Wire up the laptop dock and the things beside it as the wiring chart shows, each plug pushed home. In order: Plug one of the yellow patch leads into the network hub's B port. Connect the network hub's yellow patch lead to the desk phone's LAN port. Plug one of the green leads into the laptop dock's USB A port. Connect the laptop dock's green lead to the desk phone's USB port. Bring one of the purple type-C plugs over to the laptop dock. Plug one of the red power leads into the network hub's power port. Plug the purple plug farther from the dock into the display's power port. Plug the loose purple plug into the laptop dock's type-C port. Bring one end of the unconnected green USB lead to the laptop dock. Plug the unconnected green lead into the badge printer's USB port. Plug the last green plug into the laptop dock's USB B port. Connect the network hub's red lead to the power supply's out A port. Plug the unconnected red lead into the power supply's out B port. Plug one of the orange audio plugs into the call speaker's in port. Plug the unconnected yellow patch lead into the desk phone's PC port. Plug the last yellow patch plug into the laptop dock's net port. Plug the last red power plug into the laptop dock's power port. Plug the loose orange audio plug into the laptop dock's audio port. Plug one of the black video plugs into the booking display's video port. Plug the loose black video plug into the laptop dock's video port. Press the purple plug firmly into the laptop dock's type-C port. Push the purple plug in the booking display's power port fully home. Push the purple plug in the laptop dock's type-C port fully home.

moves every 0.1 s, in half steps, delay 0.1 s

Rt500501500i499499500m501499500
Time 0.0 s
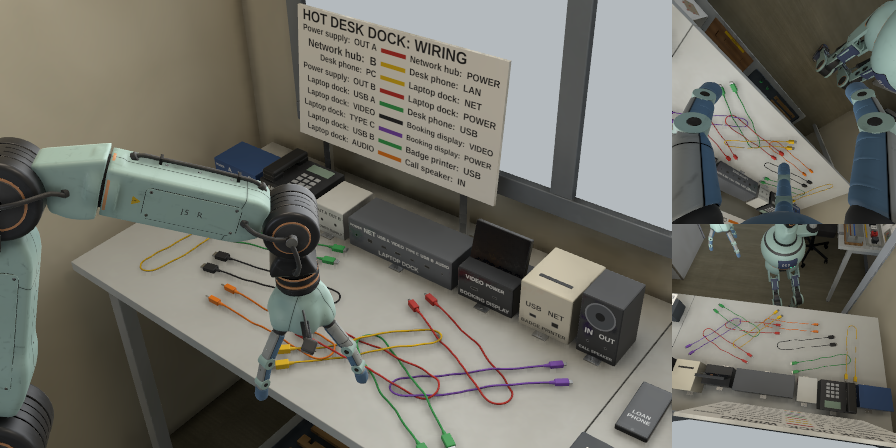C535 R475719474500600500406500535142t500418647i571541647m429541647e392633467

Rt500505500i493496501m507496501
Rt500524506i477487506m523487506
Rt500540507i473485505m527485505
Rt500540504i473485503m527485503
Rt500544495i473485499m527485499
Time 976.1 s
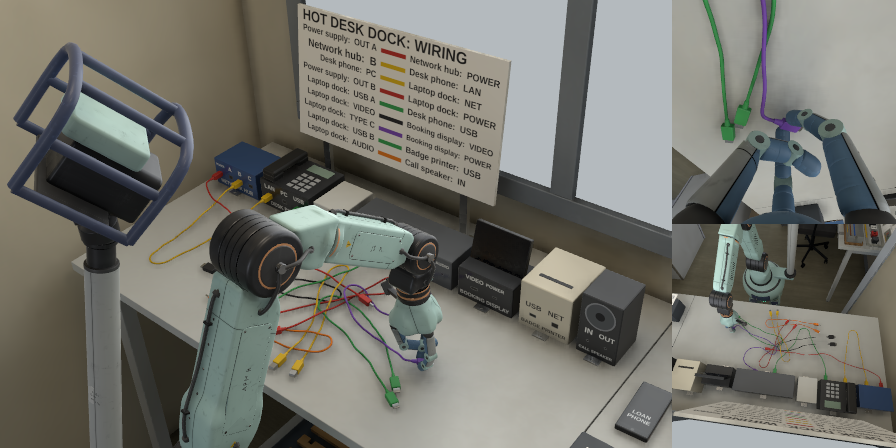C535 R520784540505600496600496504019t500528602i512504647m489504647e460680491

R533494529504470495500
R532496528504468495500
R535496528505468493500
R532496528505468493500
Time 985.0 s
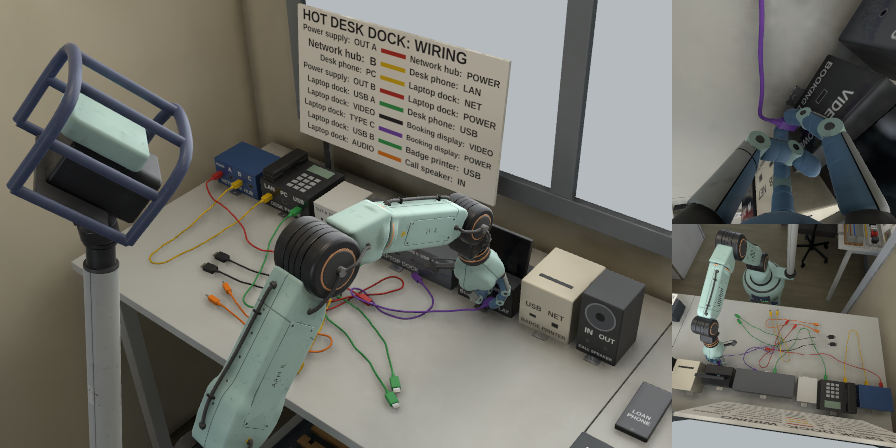C535 R556782574521596520567471568018t500528602i513501647m490502646e480697508

R502502503502500499500
R504500502502494499500
R505500501500492500500
R505500501500492500500
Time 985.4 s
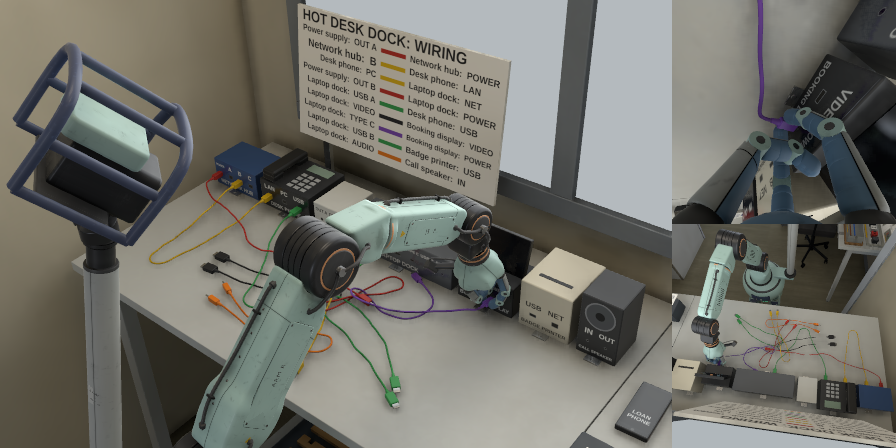C535 R556782574522595520567470568018t500528602i513501647m490501646e480696508

R505502501502490499500
R505502501502492499500
R505500504502498499500
R503500505502506499500
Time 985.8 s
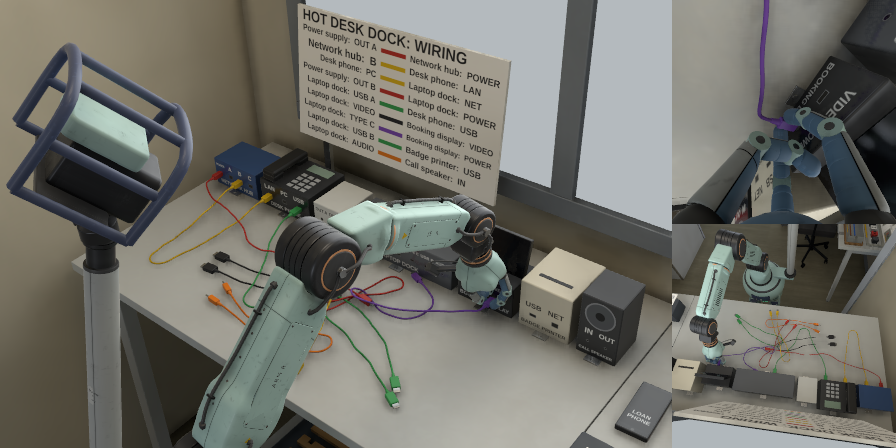C535 R556782574520595522563470572018t500528602i513501647m490501646e480697507

R501500506500508500500
R501500506500508500500
R501502506502510499500
R501500506501508497500
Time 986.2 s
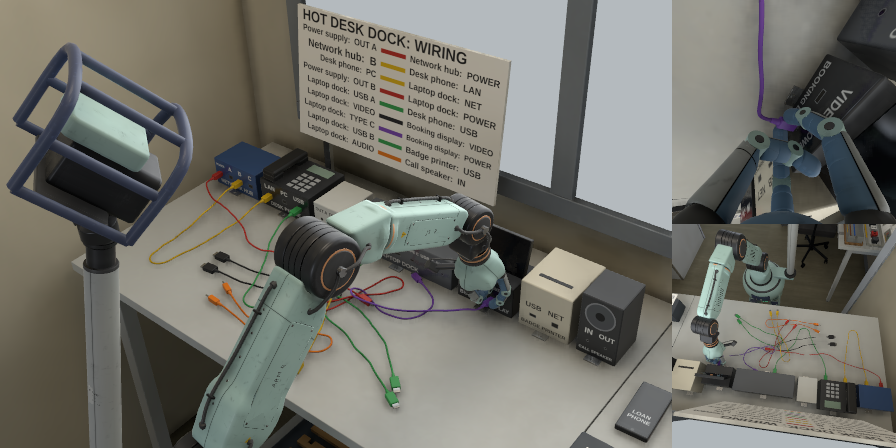C535 R556782574522595521567470568018t500528602i513501646m490501646e480697508

R503500505499502498500
R504500502500494500500
R505502501500492500500
R505502501500492500500
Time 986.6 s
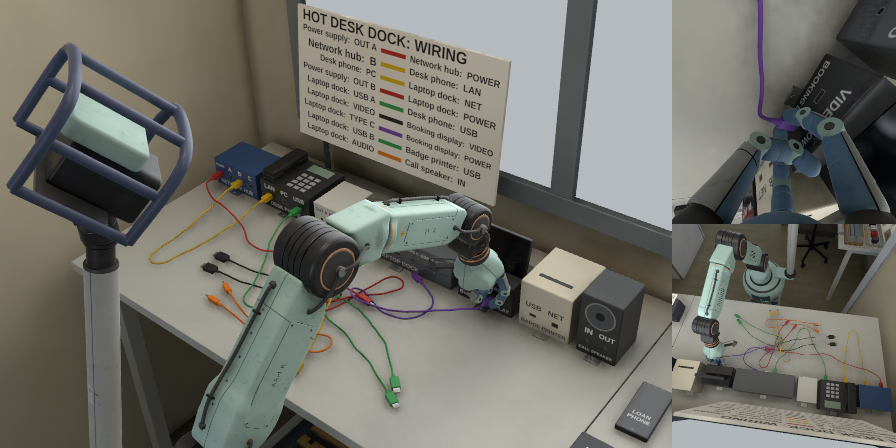C535 R556782574522595521567470568018t500528602i513501646m490501646e480696508

hold
R502500503502502499500
hold
hold
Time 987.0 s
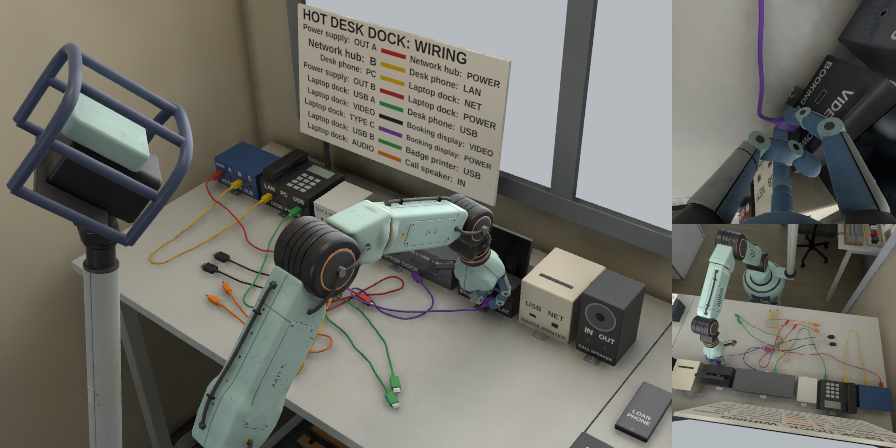C535 R556782574522595521566470569018t500528602i513501647m490501646e480696508

hold
hold
R504500502500496500500
R505500501500492500500
R506502503500492500500
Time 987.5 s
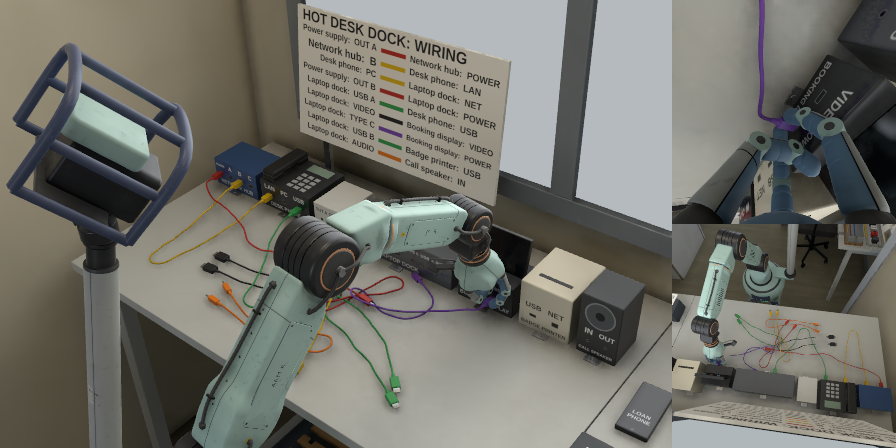C535 R556782574521595521565470570018t500528602i513501647m490501646e480696507

R506502503500494500500
R504500502502498499500
R503500505502504499500
R501502506500508500500
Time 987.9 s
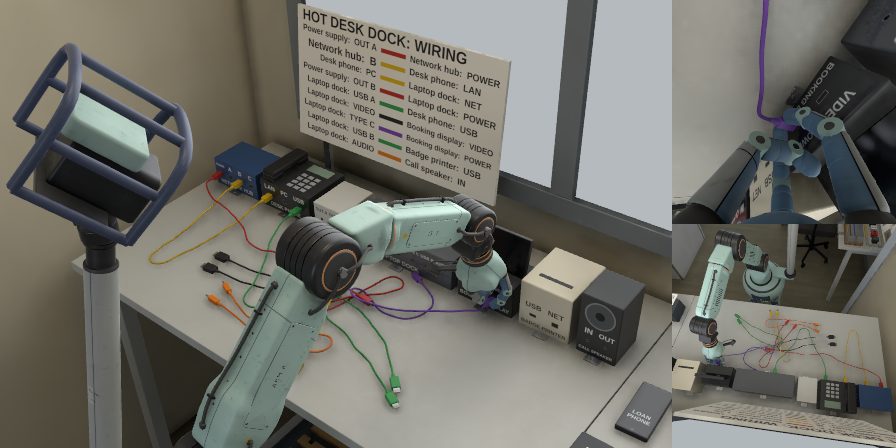C535 R557782574520595522562470573018t500528602i513500646m490500646e480697507

R501502506500508500500
R503502505502508499500
R503500505502506499500
R503500505500500500500
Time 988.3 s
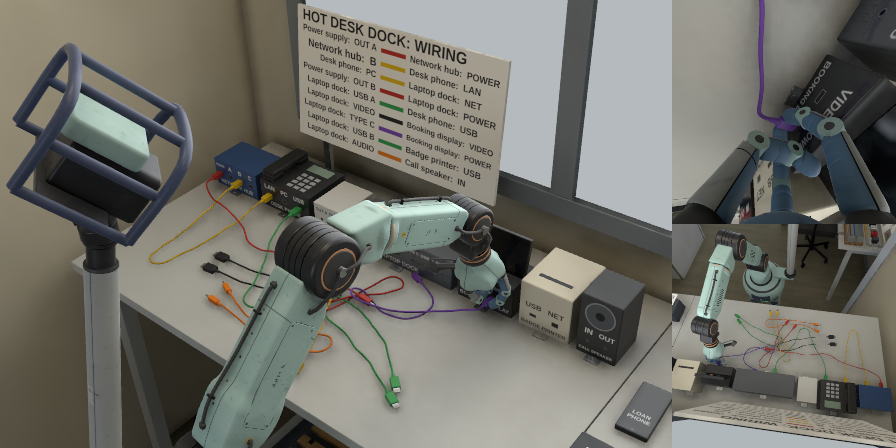C535 R556782574522595521566470569018t500528602i513500646m490500645e480697508

R505500504499494498500
R506502503501490497500
R508502502502490499500
R508502502500490500500
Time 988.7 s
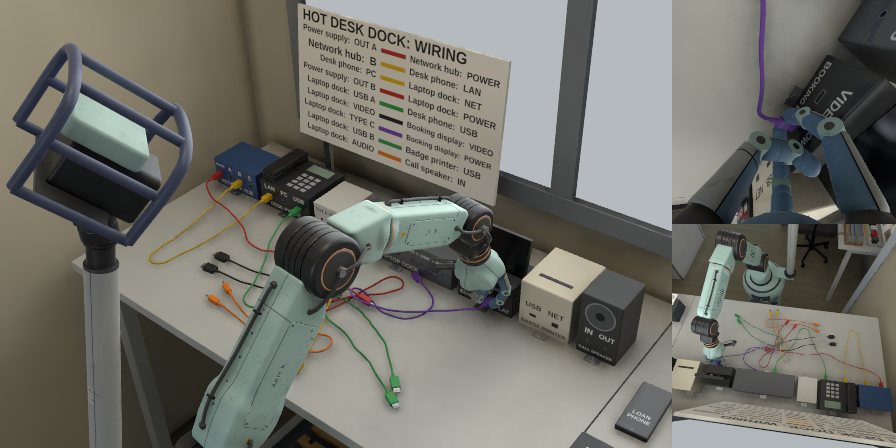C535 R556782574521595521564470571018t500528602i513500646m490500645e480697508

R508502502500490500500
R505500504500496500500
R503500505502504499500
R501502506502508499500
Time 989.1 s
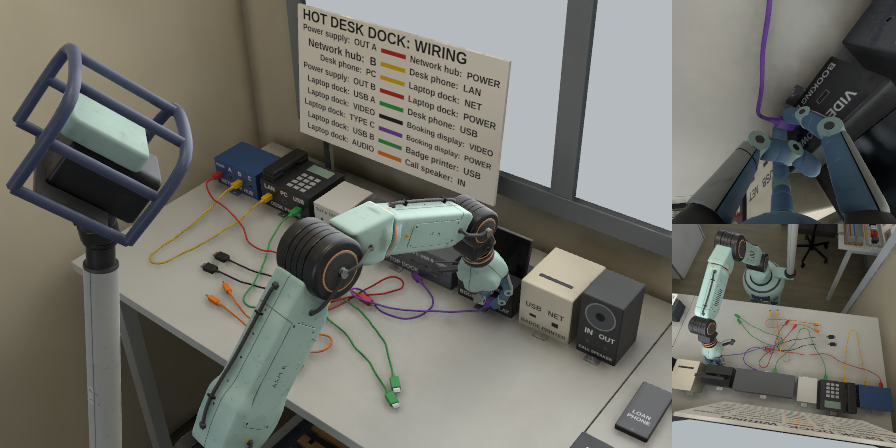C535 R557782574520595522560470575018t500528602i513500646m490500645e481697507

R501502506500510500500
R501502506500510500500
R501502506502508499500
R503500505502502499500
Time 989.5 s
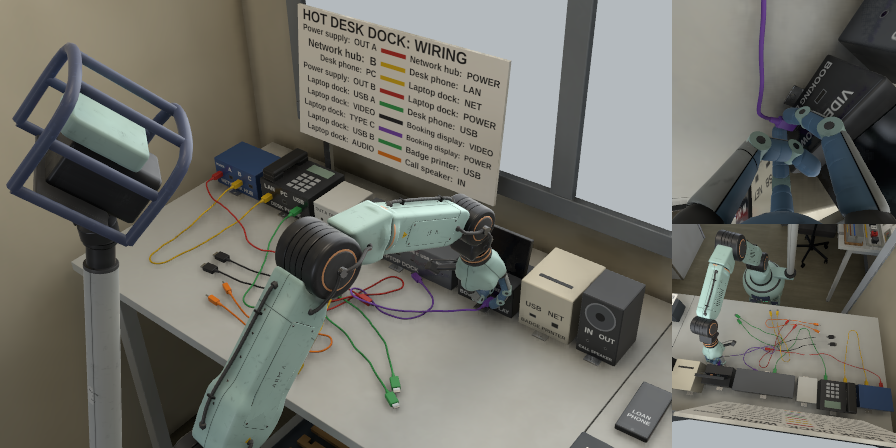C535 R557782575521595521564470570018t500528602i513500646m490499645e480697508

R506500503500494500500
R506502503500492500500
R505502501500492500500
hold
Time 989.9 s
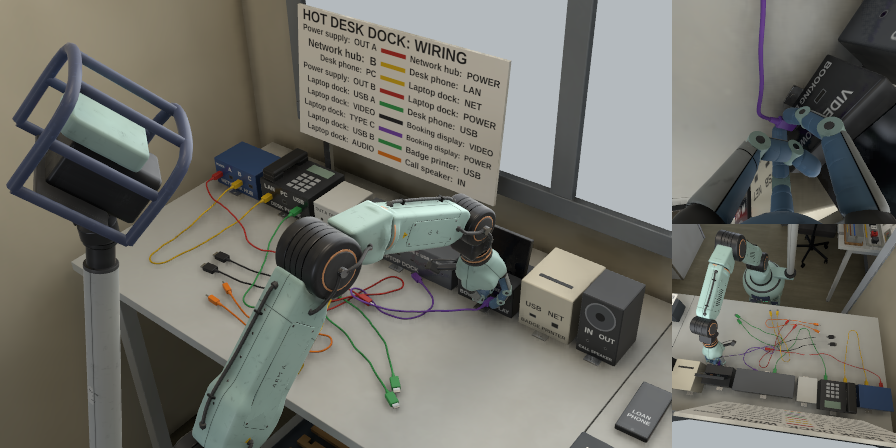C535 R557782575521595522563470572018t500528602i513500646m490499645e480697508

R505502504502502499500
hold
hold
hold
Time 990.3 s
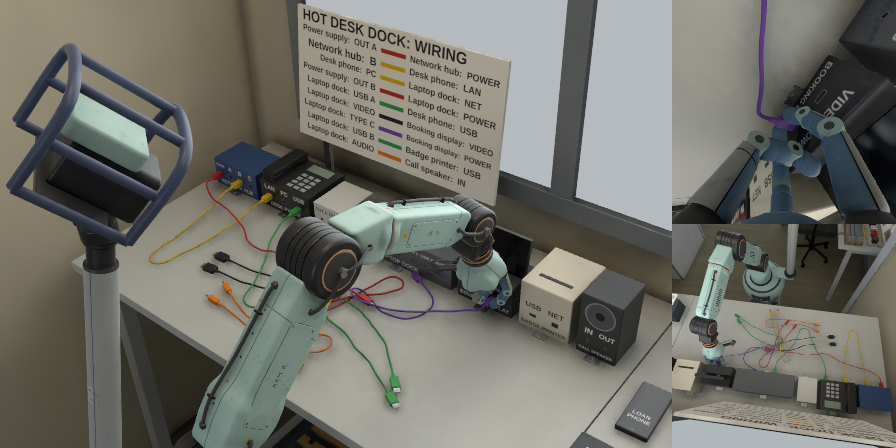C535 R557782574521595522563470572018t500528602i513500646m490499645e480697508

hold
R505500504497500502500
R505500504493500504500
R505500504493500504500
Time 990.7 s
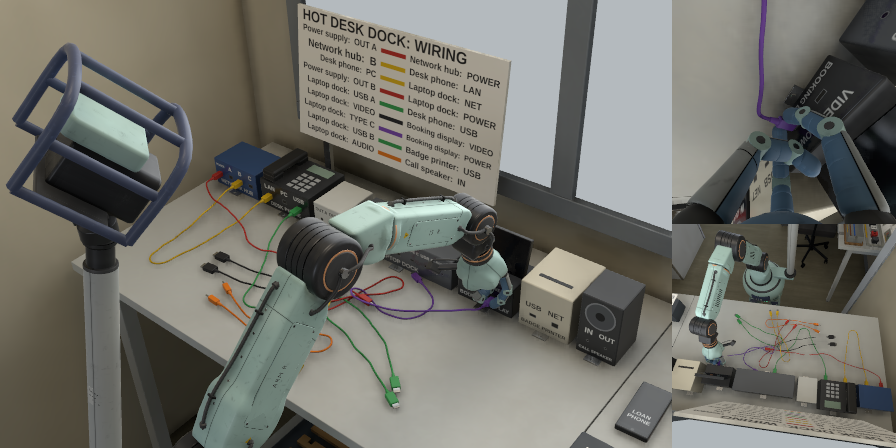C535 R557782575519596520563472572018t500528602i513500646m490499645e481697508

R505500504496500505500
R502502503502500499500
R502506503509500492500
R501504502514500487500
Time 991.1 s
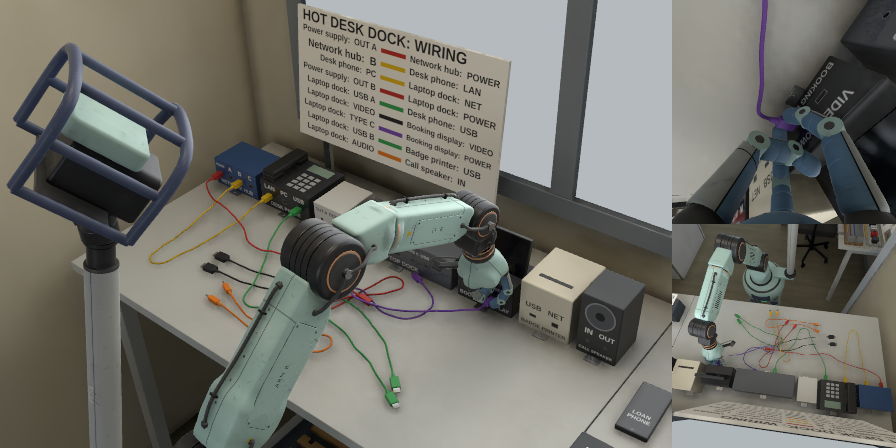C535 R557782575519596520563473573018t500528602i513500646m490499645e482699509

R503504501512500488500
R504502502503500498500
R505500504492500507500
R506498506487500510500
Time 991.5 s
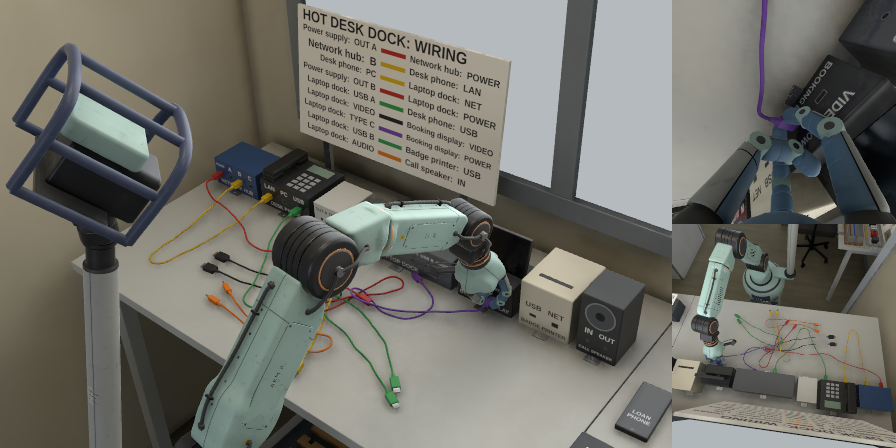C535 R557782574522595524562468571018t500528602i513500646m490500645e479696507

R506498506489500509500
R505502504498500501500
R501504502509500492500
R501504502515500489500
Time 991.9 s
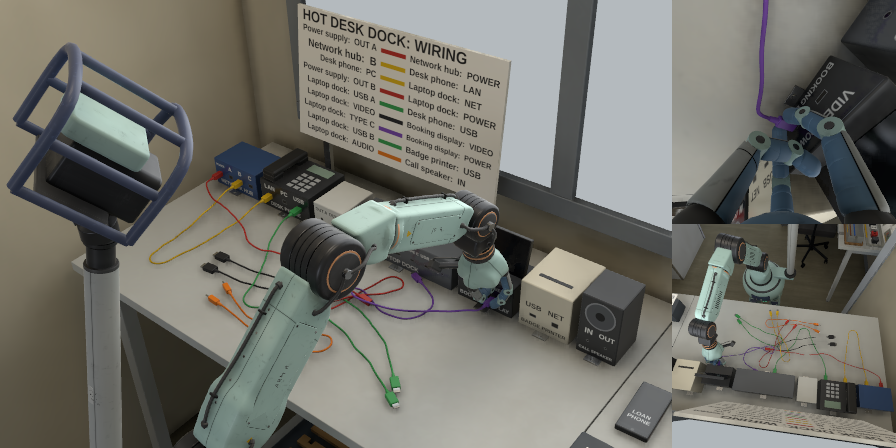C535 R557782575519596520563473573018t500528602i513500646m490499645e482699509

R503504501513500490500
R504502502504500495500
R504500502497500502500
R505500504494500506500
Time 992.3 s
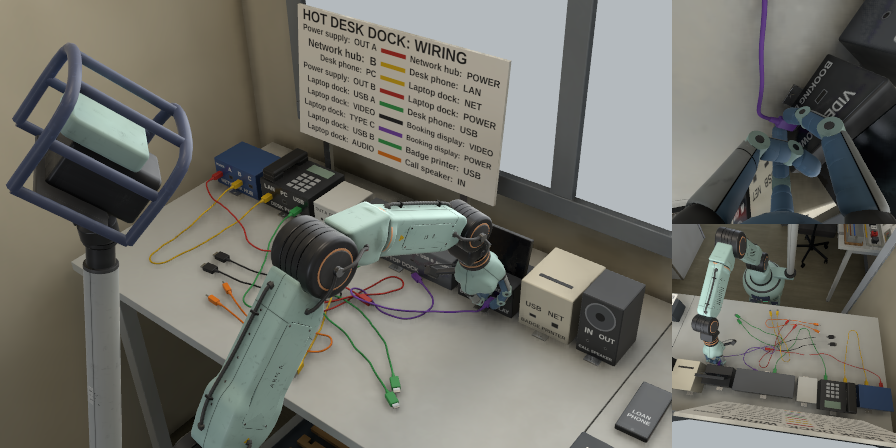C535 R557782574524594525561466571018t500528602i513500646m490499645e479695506

R505500504496500505500
hold
hold
hold
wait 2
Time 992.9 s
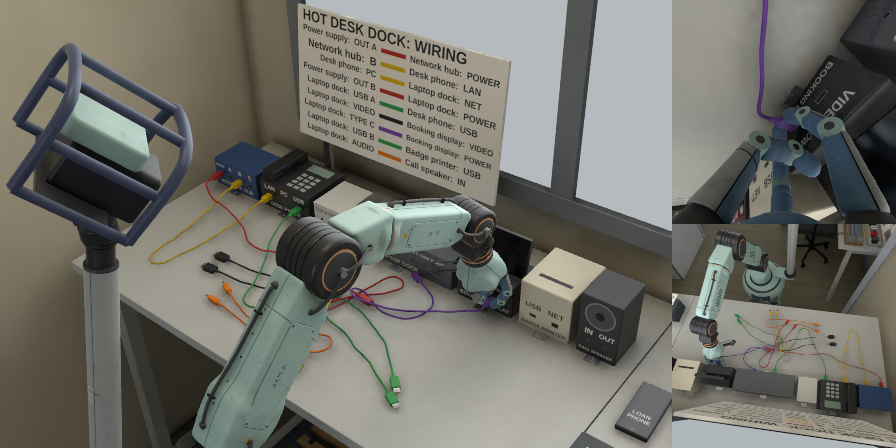C535 R557782575521595522562470572018t500528602i513500646m490499645e480697508

R502500503497500502500
R505498504493500504500
R505498504492500507500
R504500502494502506500
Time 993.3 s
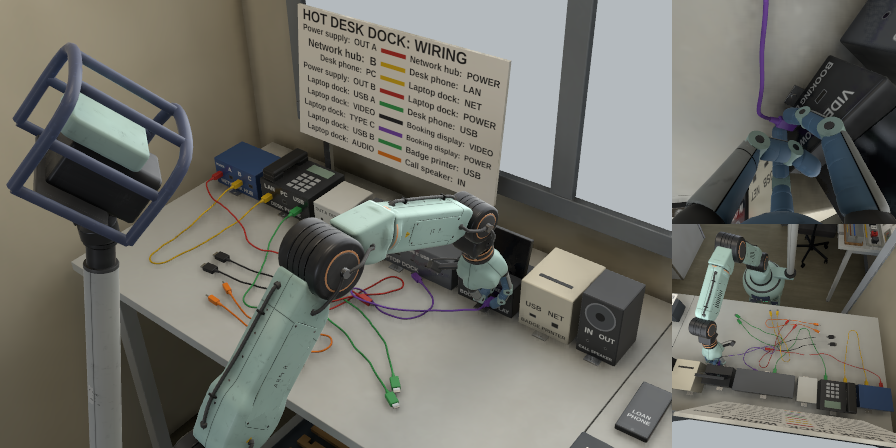C535 R557782575518596519563474573018t500528602i513500646m490500645e481698508

R504502502502502499500
R501504502511500491500
R501506502515500486500
R503506501514500487500
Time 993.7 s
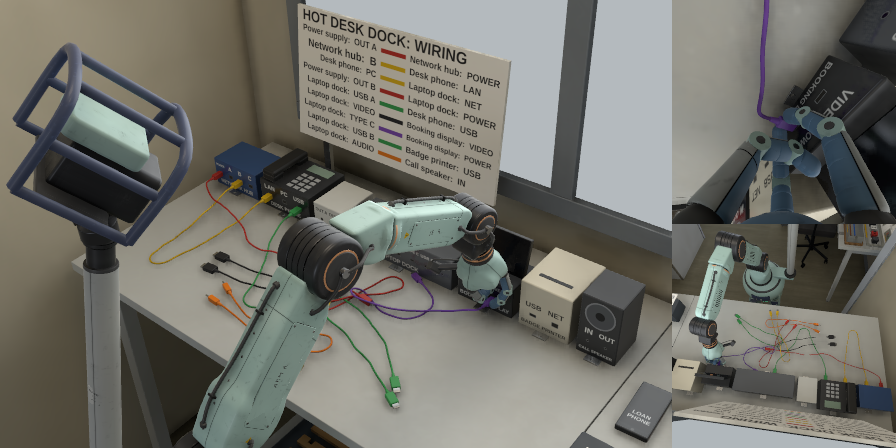C535 R557782575521595522563469572018t500528602i513500646m490499645e481698508

R504500502502500496500
R505498504491500508500
R506498506486500513500
R506498506488500512500
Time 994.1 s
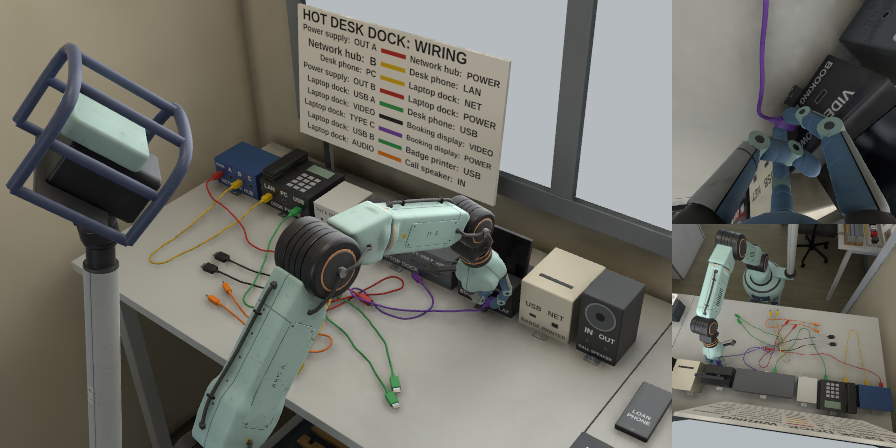C535 R557782575520596521563471572018t500528602i513500646m490500645e480697507

R505500504498500501500
R502504503508500491500
R501504502515500486500
R503506501515500489500
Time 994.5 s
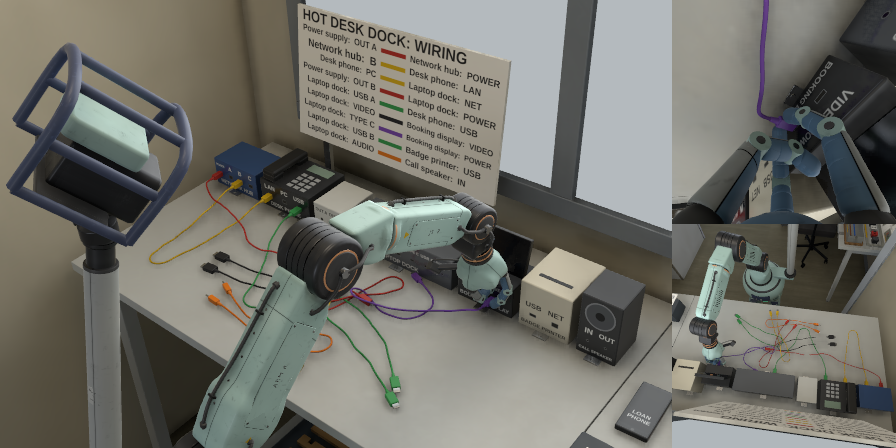C535 R557782575521595522562469572018t500528602i513500646m490499645e481698508

R504502502506500494500
R505500504497500502500
R505500504492500507500
R505500504494500506500
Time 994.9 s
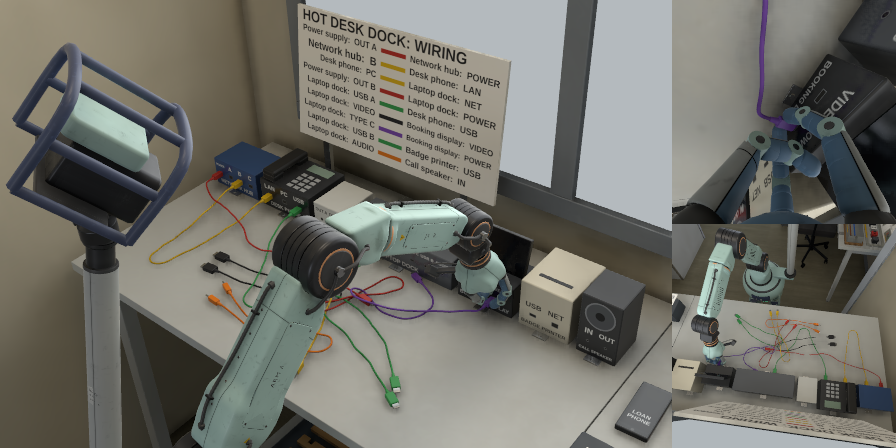C535 R557782575523594524562467571018t500528602i513500646m490499645e479696507

hold
hold
hold
hold
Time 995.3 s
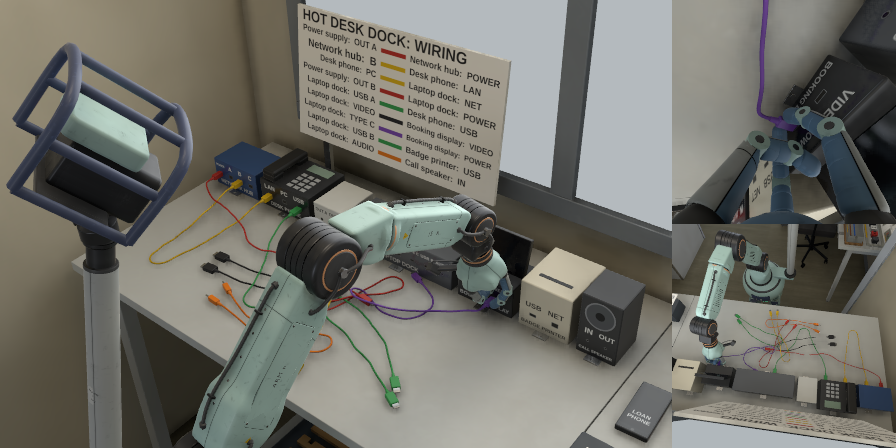C535 R557782575521595522562470572018t500528602i513500646m490499645e480697508

hold
R505500504497500502500
R505498504493500504500
R505500504492500507500
R505500504494500506500
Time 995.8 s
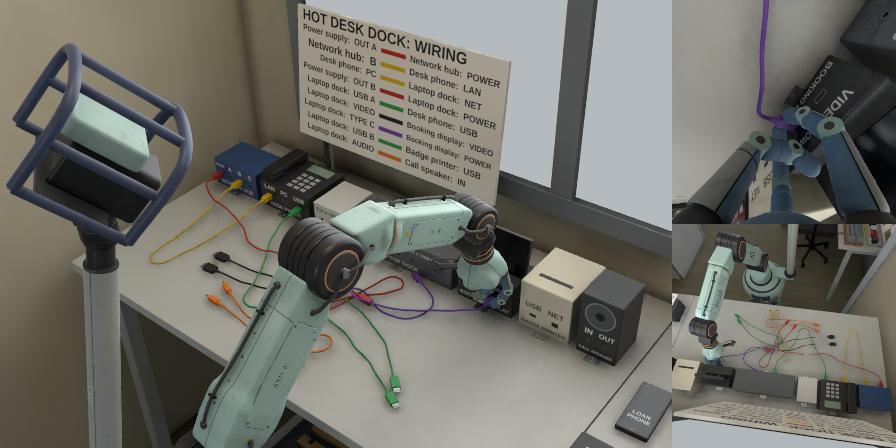C535 R557782575519596520563473573018t500528602i513500646m490499645e481698509

R504502502502500499500
R501504502511500491500
R501506502515500486500
R503506501514500487500
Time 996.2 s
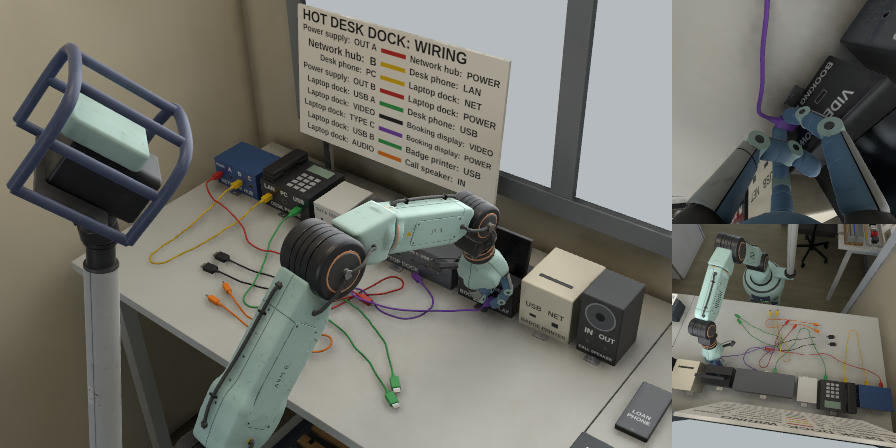C535 R557782575519596521563472573018t500528602i513500646m490499645e481698508

R504502502502500496500
R505498504492500507500
R506498506486502513500
R506498506485502511500
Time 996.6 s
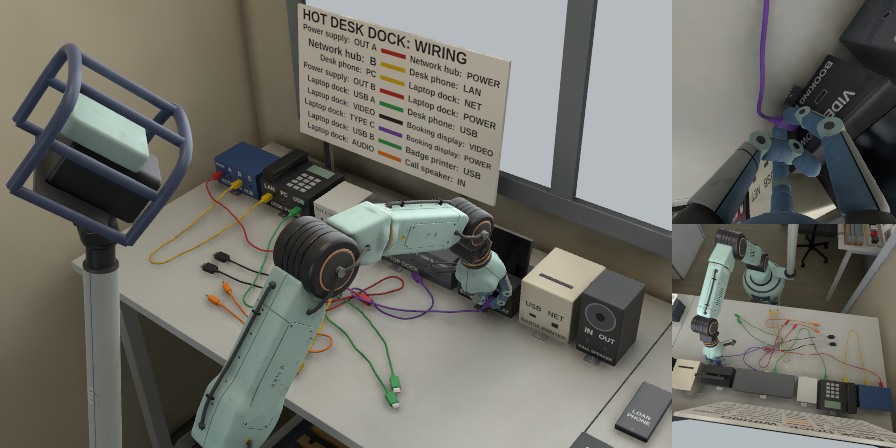C535 R557782575521595523562469572018t500528602i513500646m490499645e480697507

R505500504497500502500
R502504503511500491500
R501506502515500486500
R503504501514500487500
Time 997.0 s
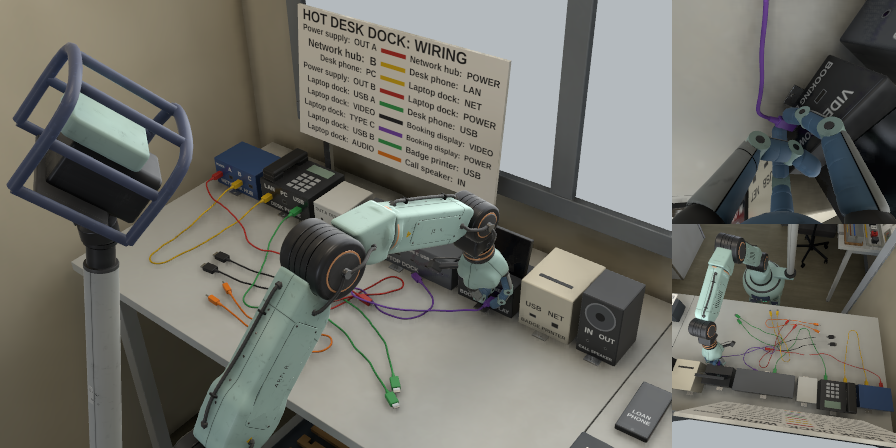C535 R557782575520596521563471572018t500528602i513500646m490499645e481698508

R504502502506500494500
R505500504498500504500
R505500504494500506500
R505500504494500506500
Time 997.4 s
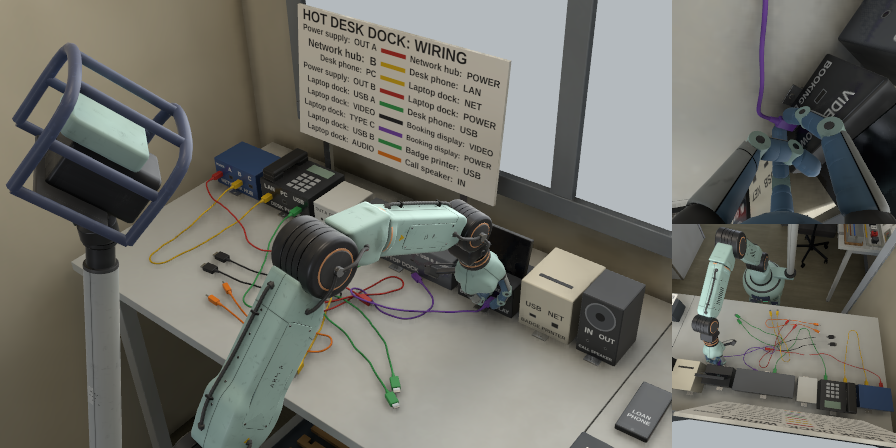C535 R557782575523594525562466571018t500528602i513500646m490499645e479696507

hold
hold
hold
hold
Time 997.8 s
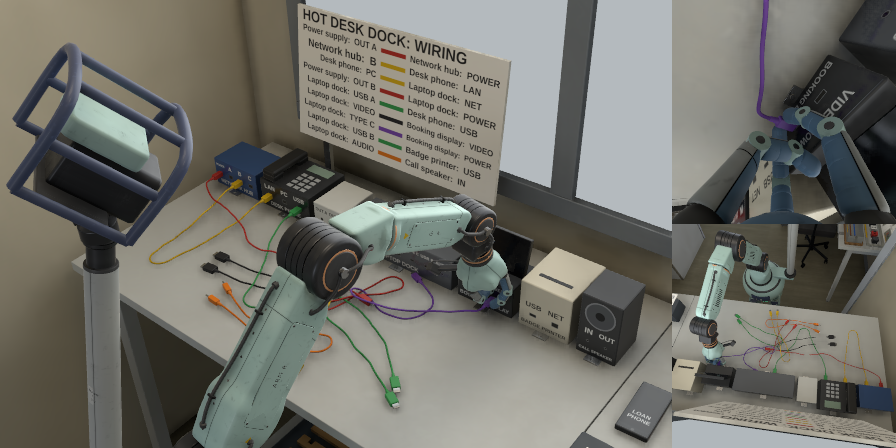C535 R557782575520595522563470572018t500528602i513500646m490499645e481697508

hold
R505500504497500502500
R506498506491500505500
R506498506491500508500
R505500504492500507500
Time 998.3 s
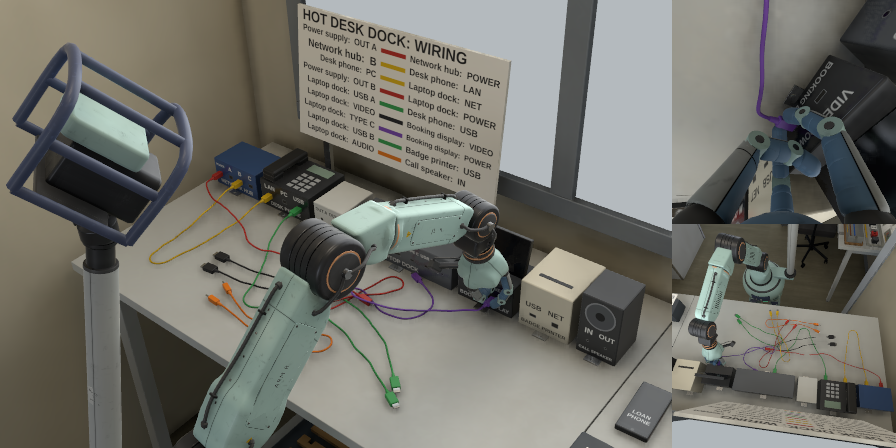C535 R557782575518597518563475573018t500528602i513499646m490499645e482699509

R504502502503500498500
R502504503514500487500
R501506502519500484500
R501506502517500485500
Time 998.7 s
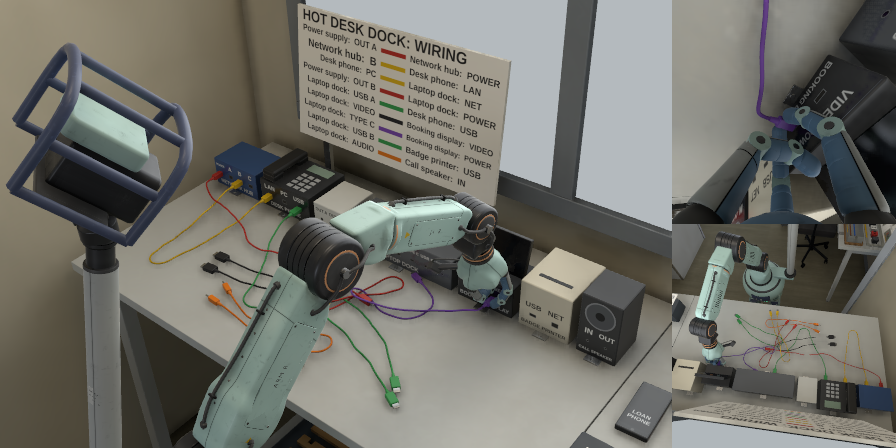C535 R557782575521595522562469572018t500528602i513500646m490499645e481698508

R505502504502500496500
R506498506489500509500
R507496508483500515500
R506496506485500514500
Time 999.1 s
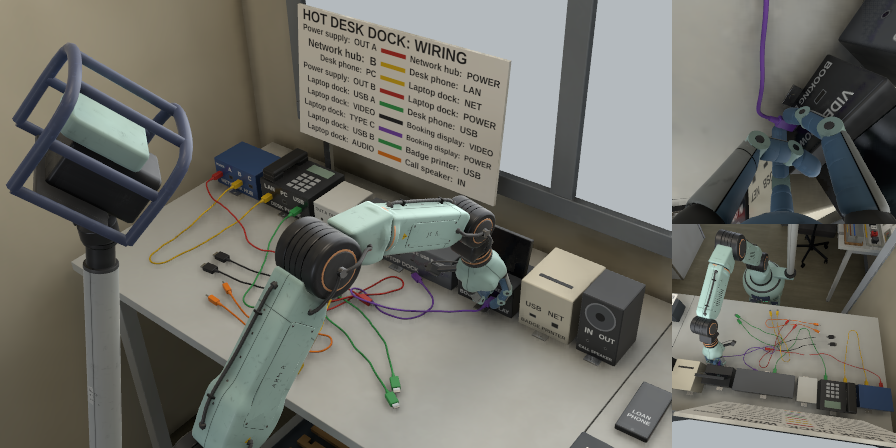C535 R557782575520596521562471572018t500528602i513500646m490499645e480697508

R505502504497500502500
R504506502511500491500
R501504502519500484500
R503506501519500484500
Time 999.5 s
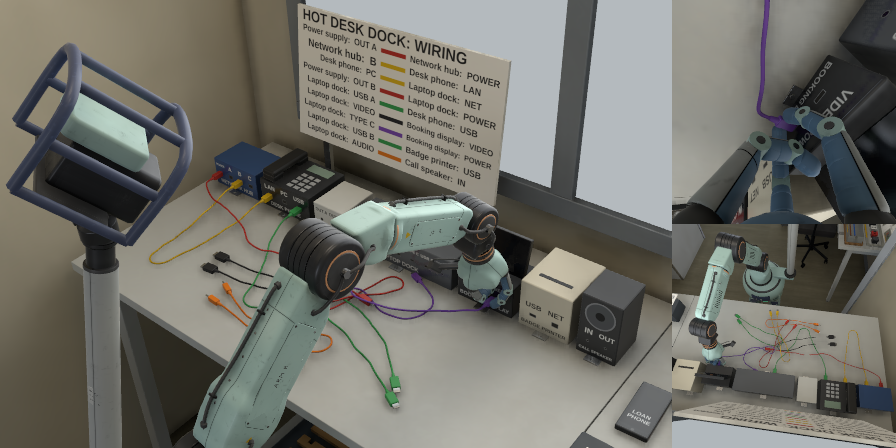C535 R557782575521595522562470572018t500528602i513499646m490499645e481698509

R504502502508500493500
R505500504495500503500
R505500504491500508500
R505500504492500507500
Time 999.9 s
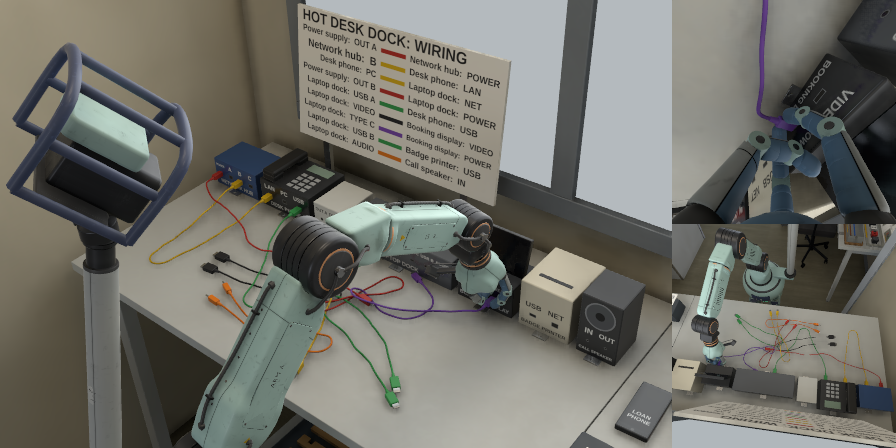C535 R557782575523594525561466571018t500528602i513500646m490499645e479696507

hold
hold
hold
hold
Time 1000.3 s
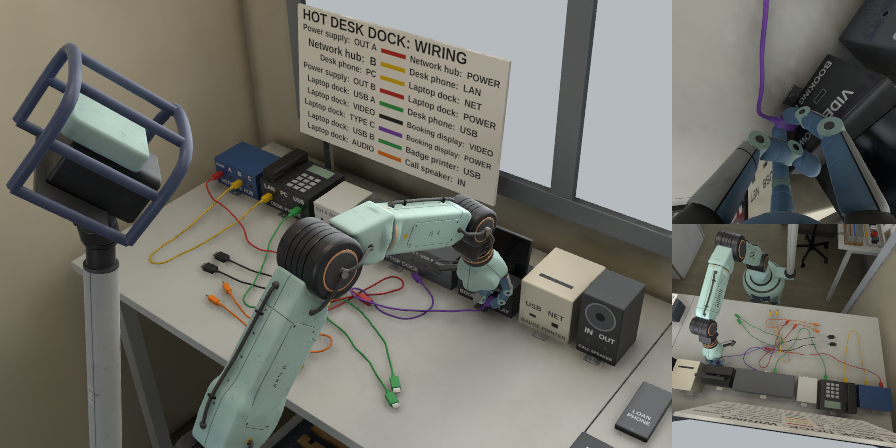C535 R557782575521595522562470572018t500528602i513500646m490499645e481697508

hold
R505500504497500502500
R505498504494500506500
R505500504492502507500
R505500504493502504500
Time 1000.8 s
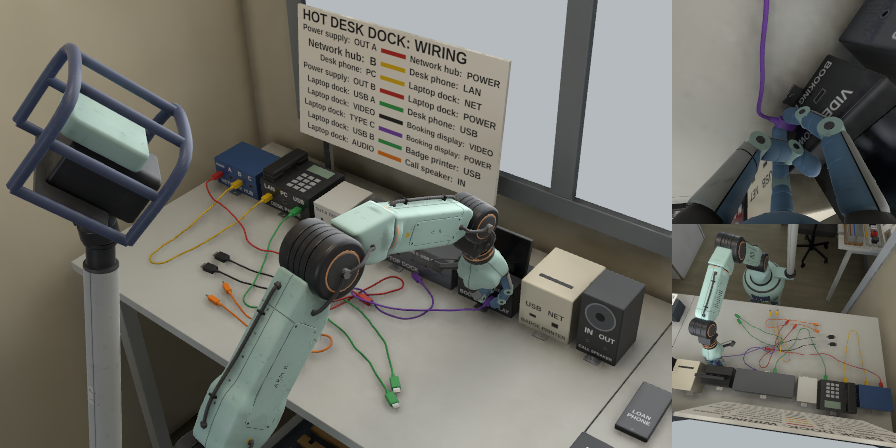C535 R557782575518596520563473573018t500528602i513500646m490499645e482699509

R505502504501500497500
R502504503511500491500
R501504502515500486500
R503504501515500486500
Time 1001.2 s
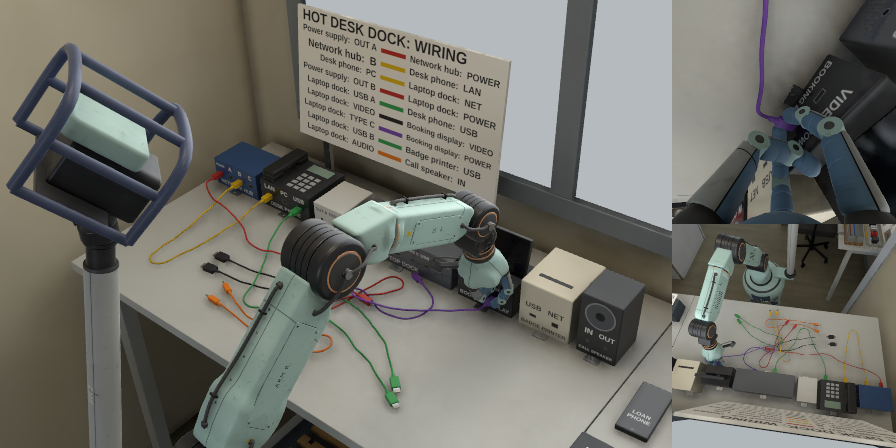C535 R557782575519596520563472572018t500528602i513499646m490499645e481698509

R504502502503500498500
R505498504491500508500
R506498506485500511500
R506496506487500510500
